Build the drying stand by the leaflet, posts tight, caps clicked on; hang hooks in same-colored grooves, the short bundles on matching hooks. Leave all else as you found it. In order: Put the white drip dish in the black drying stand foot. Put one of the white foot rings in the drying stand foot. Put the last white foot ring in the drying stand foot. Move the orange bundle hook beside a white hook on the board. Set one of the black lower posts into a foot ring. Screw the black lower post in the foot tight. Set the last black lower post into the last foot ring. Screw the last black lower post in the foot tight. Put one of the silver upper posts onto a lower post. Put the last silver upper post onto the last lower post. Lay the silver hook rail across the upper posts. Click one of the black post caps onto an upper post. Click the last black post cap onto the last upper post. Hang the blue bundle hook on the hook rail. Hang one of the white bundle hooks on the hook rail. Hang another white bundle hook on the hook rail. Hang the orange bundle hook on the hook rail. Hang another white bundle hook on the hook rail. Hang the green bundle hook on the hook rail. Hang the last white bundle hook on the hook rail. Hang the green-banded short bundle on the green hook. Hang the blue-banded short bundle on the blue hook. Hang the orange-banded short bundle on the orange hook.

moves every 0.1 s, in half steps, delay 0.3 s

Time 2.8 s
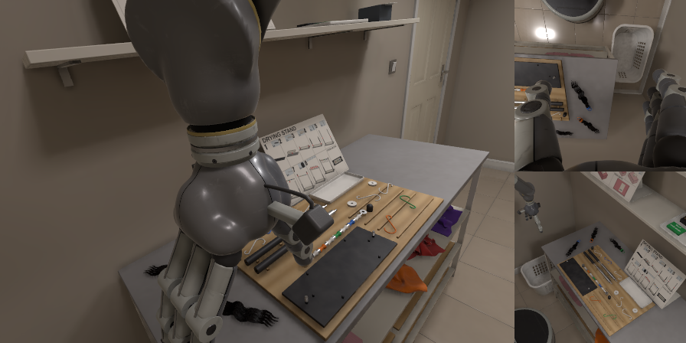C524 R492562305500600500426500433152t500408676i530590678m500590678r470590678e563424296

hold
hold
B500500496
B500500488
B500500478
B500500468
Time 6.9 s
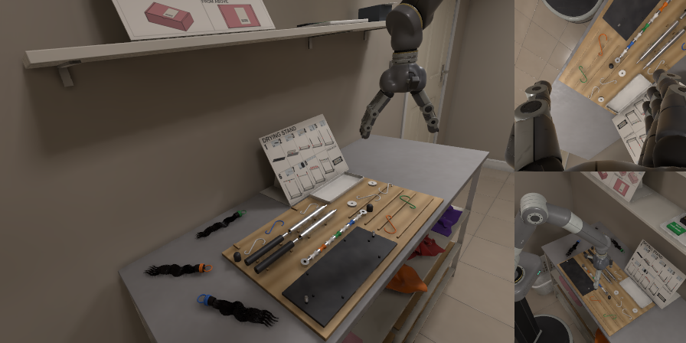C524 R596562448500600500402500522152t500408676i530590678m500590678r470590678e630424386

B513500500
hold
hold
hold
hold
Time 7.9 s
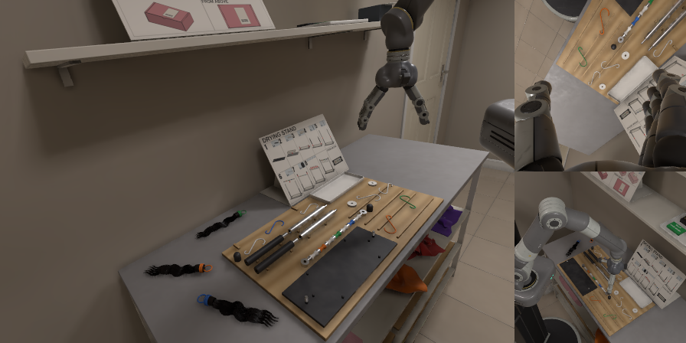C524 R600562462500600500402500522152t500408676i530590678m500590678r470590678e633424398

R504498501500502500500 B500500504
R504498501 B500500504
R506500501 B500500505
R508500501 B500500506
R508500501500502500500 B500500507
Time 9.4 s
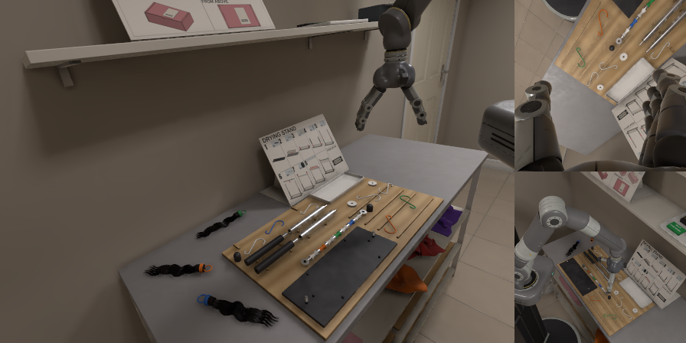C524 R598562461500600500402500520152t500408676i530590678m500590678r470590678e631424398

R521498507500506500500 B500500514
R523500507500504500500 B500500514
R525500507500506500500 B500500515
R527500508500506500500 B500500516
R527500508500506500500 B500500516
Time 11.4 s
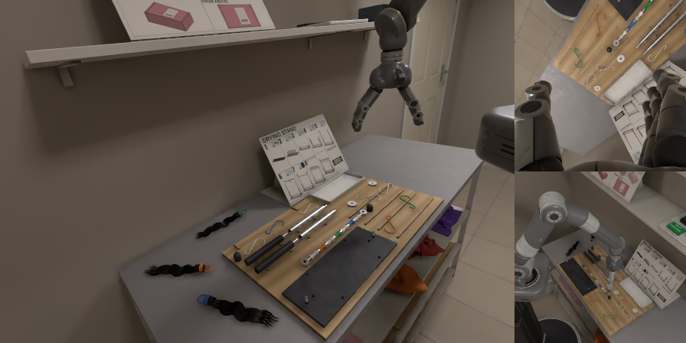C524 R595562460500600500402500519152t500408676i530590678m500590678r470590678e625423396

R541500513500510500500 B500500523
R541500513500508500500 B500500524
R541500511500508500500 B500500524
R541500511500510498500 B500500524
R543500512500510498500 B500500524
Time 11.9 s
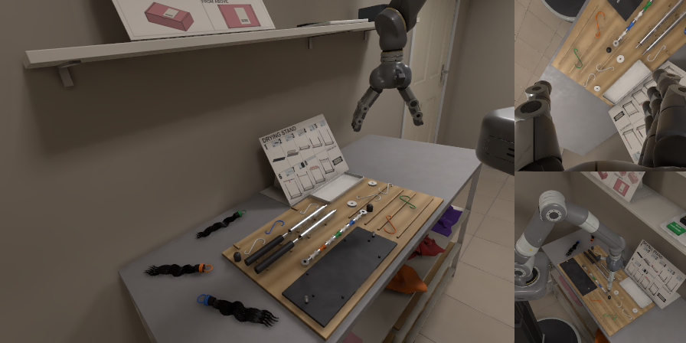C524 R594562460499600500402500518152t500408676i530590678m500590678r470590678e623423396

R543500514500508500500 B500500524
R545500514500510500500 B500500525
R543500514500510500500 B500500525
R543500512500510500500 B500500525
R545500512500510500500 B500500525
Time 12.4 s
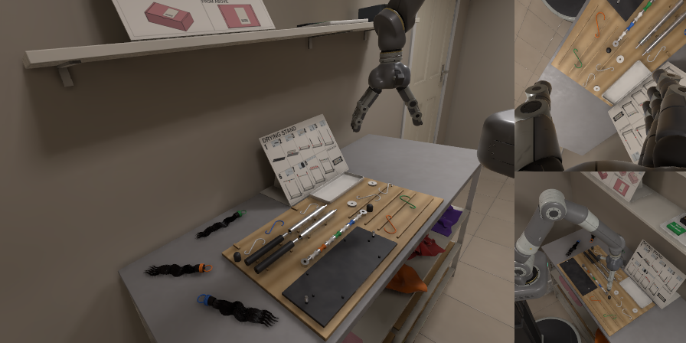C524 R594562460500600500402500518152t500408676i530590678m500590678r470590678e621423395

R547500514500510500500 B500500525
R545500514500510500500 B500500524
R545500514500510500500 B500500524
R545500514500510500500 B500500525
R545498514500508498500 B500500526
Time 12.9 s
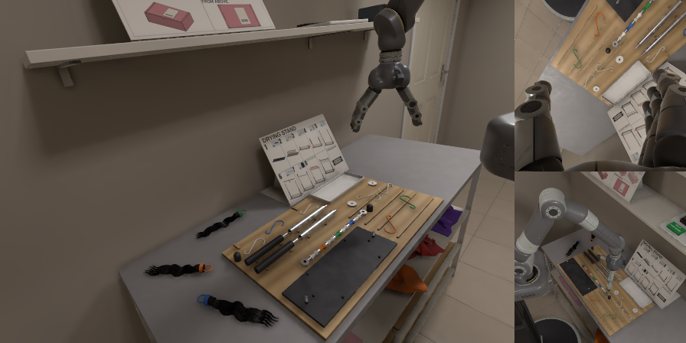C524 R594562460500600500402500518152t500408676i530590678m500590678r470590678e619423394

R543500512500508498500 B500500525
R543500514500510500500 B500500525
R545500514500510500500 B500500525
R547500514500510500500 B500500524
R545500512500510500500 B500500524
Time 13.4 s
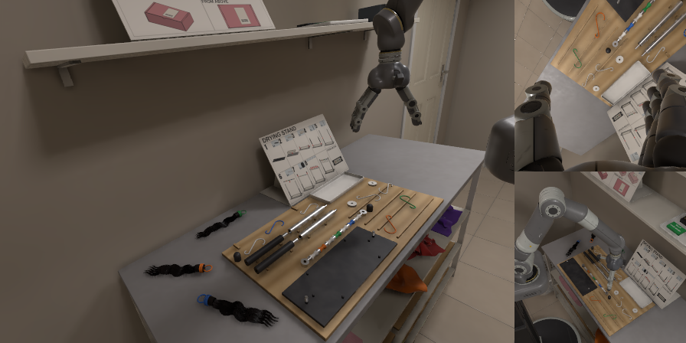C524 R593562460500600500401500517152t500408676i530590678m500590678r470590678e617423394

R545500514500510500500 B500500524
R543500514500510500500 B500500525
R543500512500510500500 B500500524
R543500512500510500500 B500500524
R545500514500510500500 B500500523
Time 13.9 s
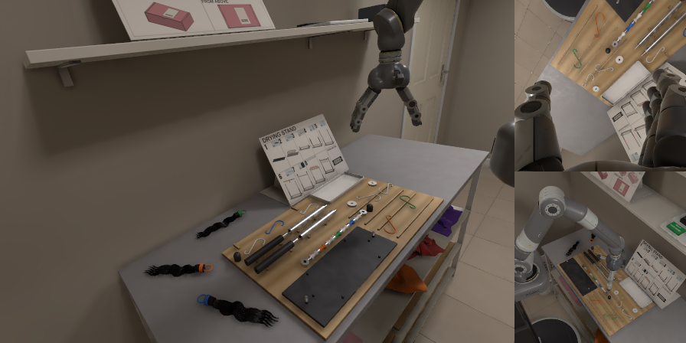C524 R593562460500600500401500517152t500408676i530590678m500590678r470590678e615423393

R543500514500508498500 B500500523
R543500514500508498500 B500500523
R541500511500510500500 B500500523
R541498511500510500500 B500500522
R541498511500508500500 B500500522
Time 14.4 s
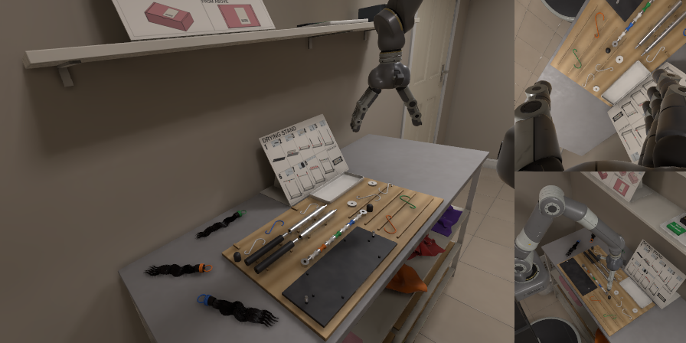C524 R593562460500600500401500517152t500408676i530590678m500590678r470590678e613423392

R541500513500508500500 B500500522
R539500513500508500500 B500500521
R539500511500510500500 B500500521
R539500511500510500500 B500500521
R537500511500508500500 B500500520
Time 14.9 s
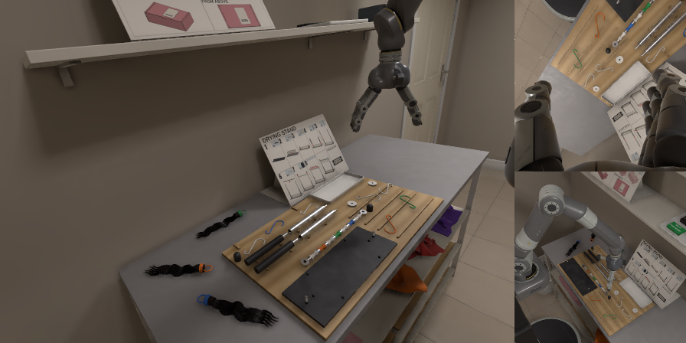C524 R594562460500600500401500517152t500408676i530590678m500590678r470590678e612424392

R537500513500508500500 B500500519
R537500513500508498500 B500500519
R535500511502506500500 B500500518
R533500510502506500500 B500500518
R533498508500508500500 B500500518
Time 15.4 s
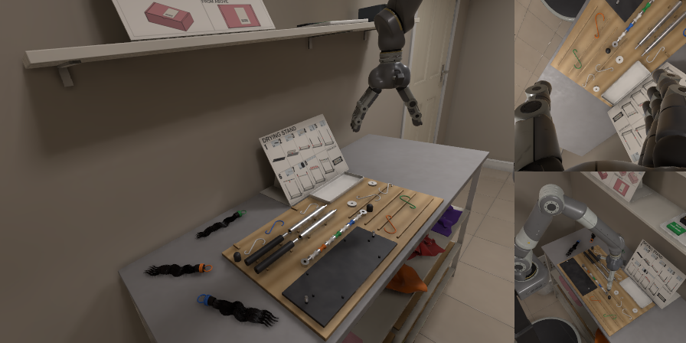C524 R594562460500600499402500518152t500408676i530590678m500590678r470590678e611424391

R531498510500508500500 B500500517
R531500510500508500500 B500500516
R531500508500506500500 B500500516
R529500508500506498500 B500500515
R529500508500506498500 B500500515
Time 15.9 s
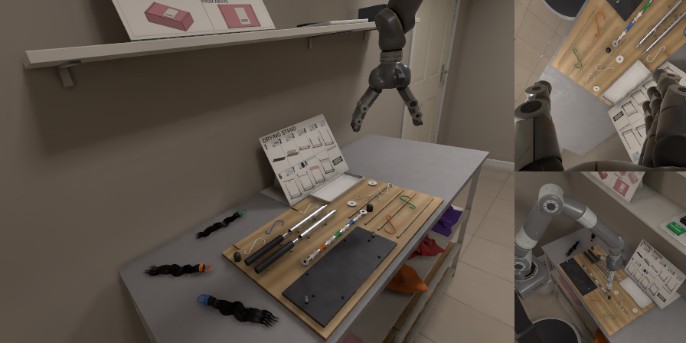C524 R594562460499600500402499518152t500408676i530590678m500590678r470590678e610424390

R527500510500506500500 B500500514
R527500510500506500500 B500500513
R527500508500506500500 B500500513
R524500505500506500500 B500500512
R522500505500504500500 B500500511
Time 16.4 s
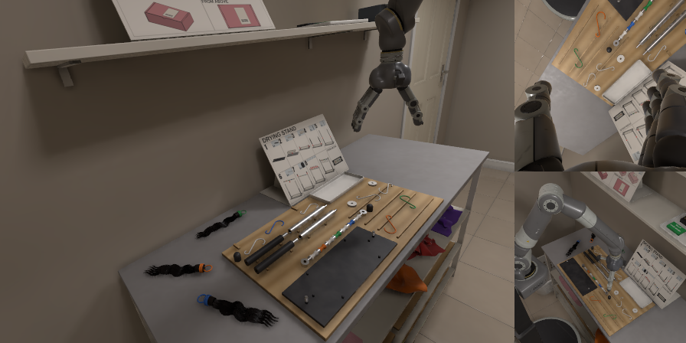C524 R595562460500600500402500518152t500408676i530590678m500590678r470590678e609424390

R521500507500504500500 B500500511
R519500507500504500500 B500500510
R519500507500504500500 B500500509
R520500505500504500500 B500500509
R518500504500504500500 B500500508
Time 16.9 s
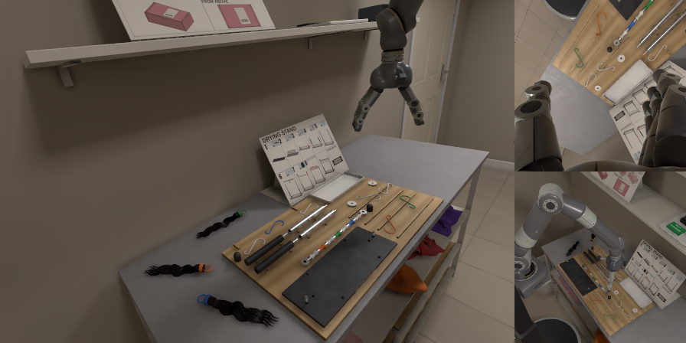C524 R595562460500600500402500519152t500408676i530590678m500590678r470590678e608425390

R516500504500504500500 B500500507
R513500506500504500500 B500500507
R514500504 B500500506
R512500504500502500500 B500500505
R512500504 B500500504
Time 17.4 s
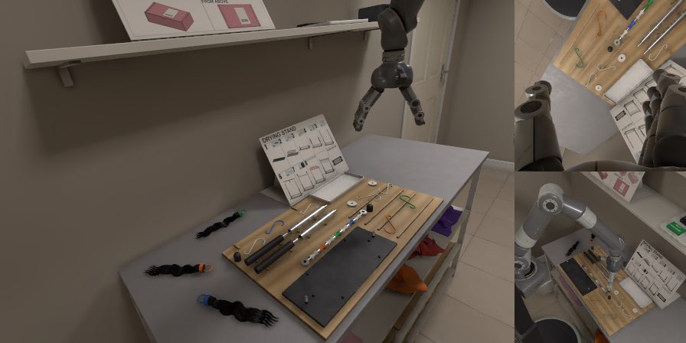C524 R596562461500600500402500519152t500408676i530590678m500590678r470590678e608425390

R510500503500502500500 B500500504
R508500503 B500500503
R506500501500502500500 B500500502
R506500501
R506498501
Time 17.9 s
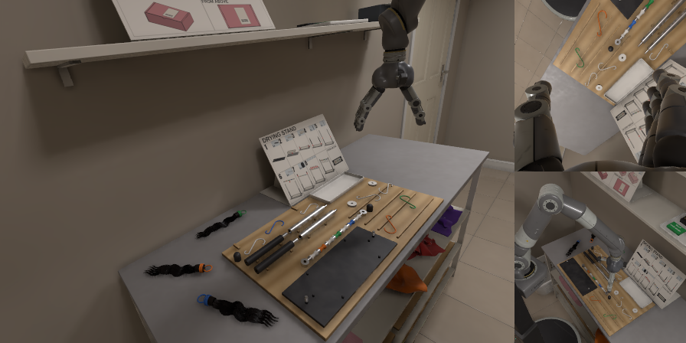C524 R597562461500600500402500519152t500408676i530590678m500590678r470590678e608425390

R504498501500502500500
R502500500
hold
hold
R492518511500504500500t500502500i500498500m500498500r500498500
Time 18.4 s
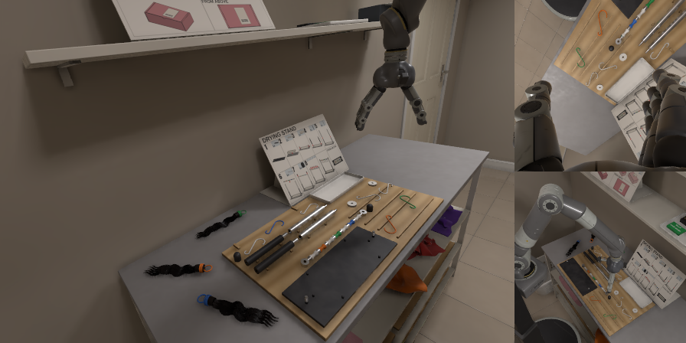C524 R598562461500600500402500521152t500408676i530590678m500590678r470590678e609425390

R483538522500510500500t500511500i500489500m500489500r500489500
R471556535500516500500t500512500i500488500m500488500r500488500
R466570544500520500500t500510499i500489499m500489499r500489499
R461582549500522500500t500508499i500490499m500490499r500490499
R456588555502526500500t500507500i500491500m500491500r500491500
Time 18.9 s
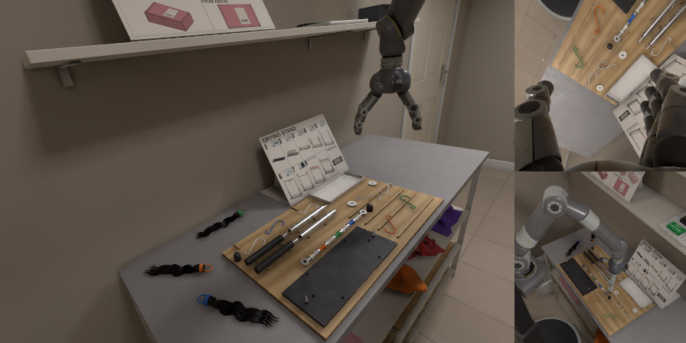C524 R593571467500600499405500530137t500418677i530579679m500579679r470579679e605430397

R454592557502526500500t500506500i500495500m500495500r500495500
R456592555502526500500t500503500i500499500m500499500r500499500
R456592555502526500500t500501501i500496500m500496500r500496500
R456592557504526501500t500499499i500499500m500499500r500499500
R456592557504526501500t500501500i500499500m500499500r500499500
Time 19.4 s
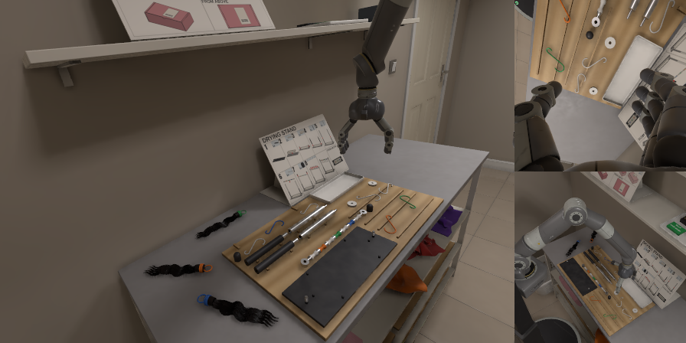C524 R583594480500600498414501550121t500426676i530570678m500570678r470570678e594453414

R457588553504524501500t500510501i500496501m500496501r500496501
R464576546504520501500t500504500i500501500m500501500r500501500
R471562539502518500500t500505500i500498500m500498500r500498500
R478544529502512502500t500499499i500502500m500502500r500502500
R485528518504508503500i500501500m500501500r500501500
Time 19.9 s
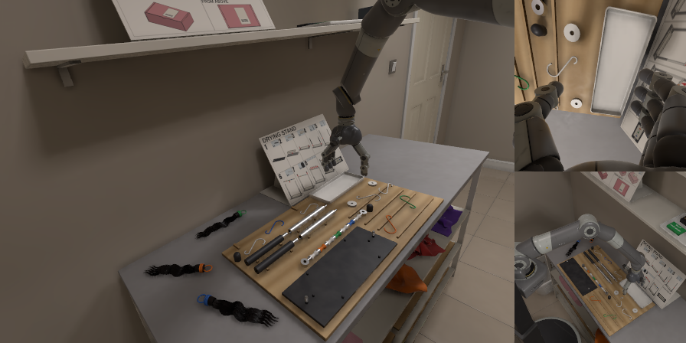C524 R571618495501600499428501569113t500431677i530567679m500567679r470567679e585482424

R493512509
hold
hold
R500500500500500500500
hold
